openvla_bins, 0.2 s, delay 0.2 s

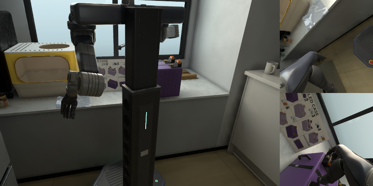R -47 -284 1583, 38 75 53, -39 -39 83, 55, tips 15 -1 124, 15 94 125, 7 44 74, -10 40 66, -22 39 60. L -387 134 1079, -3 99 -11, 49 -8 -87, 96, tips 15 12 123, 21 -106 124, 4 -106 125, -13 -107 122, -28 -104 102. Base. Camera 1392, 3 -91 -41

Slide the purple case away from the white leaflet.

128 134 129 128 134 127 146 128 128 128 128 128 128 128 128 128 128 128 128 128 128 128 128 128 128 128 128 128 255 128 128 128 128 128 128 128 128 128 128 128 128 128 128 128 128 128 128
